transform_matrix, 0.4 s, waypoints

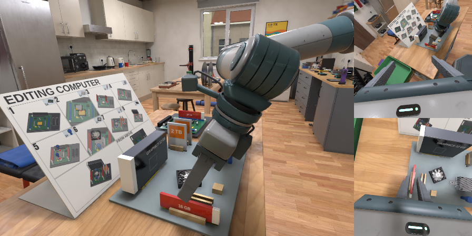R 597 160 79, 42 -10 -90, -23 -97 0, 26. L 554 482 329, 48 -62 -62, -86 -47 -19, 128. Base. Camera 552 478 337, 19 -93 -32, -98 -19 -3
right matrix: 0.878 -0.232 0.418 0.597 -0.208 -0.973 -0.101 0.160 0.430 0.002 -0.903 0.079; gripper: 0.026
left matrix: 0.169 -0.860 0.482 0.554 -0.624 -0.472 -0.623 0.482 0.763 -0.195 -0.616 0.329; gripper: 0.128
base: 0.000 0.000 0.000

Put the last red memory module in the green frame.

right matrix: 0.873 -0.240 0.425 0.597 -0.215 -0.971 -0.106 0.160 0.438 0.001 -0.899 0.044
left matrix: 0.168 -0.860 0.483 0.554 -0.624 -0.472 -0.623 0.482 0.763 -0.197 -0.615 0.329
